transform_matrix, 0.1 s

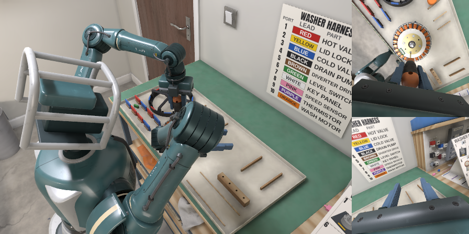R 436 -128 235, 88 -40 -24, -41 -91 0, 52. L 400 93 245, 0 0 -100, 67 -74 0, 33. Base. Camera 19 -561 878, 36 65 -67, 83 -55 -7
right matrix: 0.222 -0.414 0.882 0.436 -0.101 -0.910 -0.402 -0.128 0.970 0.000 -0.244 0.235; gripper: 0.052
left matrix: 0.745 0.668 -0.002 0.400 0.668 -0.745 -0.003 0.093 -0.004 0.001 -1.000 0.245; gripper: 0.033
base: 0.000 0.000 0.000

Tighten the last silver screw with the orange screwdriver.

right matrix: 0.223 -0.415 0.882 0.436 -0.102 -0.910 -0.402 -0.128 0.970 0.000 -0.245 0.235
left matrix: 0.952 0.307 -0.003 0.400 0.307 -0.952 -0.002 0.093 -0.004 0.001 -1.000 0.241; gripper: 0.000
